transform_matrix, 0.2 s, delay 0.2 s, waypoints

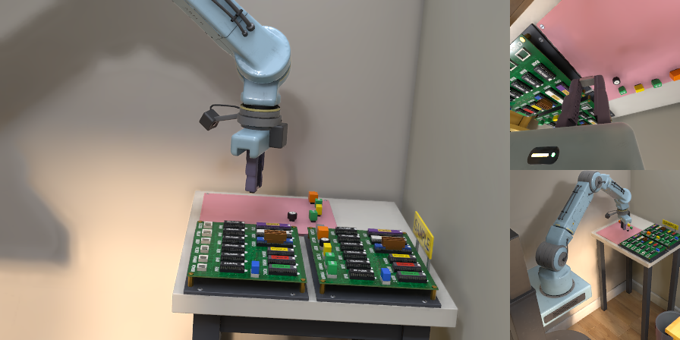R 655 164 70, 0 1 -100, 29 96 1, 19. Camera 630 -1143 416, 2 97 -24, 100 0 6
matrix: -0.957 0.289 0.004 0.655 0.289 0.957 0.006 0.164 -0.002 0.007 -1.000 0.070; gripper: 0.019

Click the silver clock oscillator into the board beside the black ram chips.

matrix: -1.000 0.025 0.004 0.594 0.025 1.000 0.004 0.098 -0.003 0.004 -1.000 0.063; gripper: 0.000
